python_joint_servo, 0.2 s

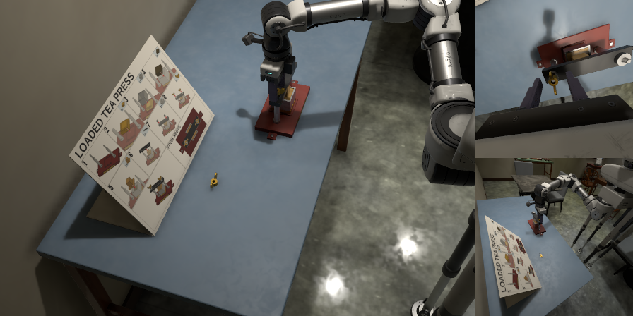R joints 68 110 -89 104 -69 87 28, 708 -112 140, -1 0 -100, 14 -99 0, 48. Torso joints 567. Base. Camera 236 787 1127, 35 -51 -78, -86 -51 -6
arm.servo_j([1.181, 1.926, -1.545, 1.817, -1.209, 1.518, 0.490])
arm.gripper.move(0.048)
torso.move(0.567)
base.move(0.000, 0.000, 0.000)

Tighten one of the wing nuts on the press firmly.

arm.servo_j([1.181, 1.926, -1.545, 1.818, -1.210, 1.518, 0.489])
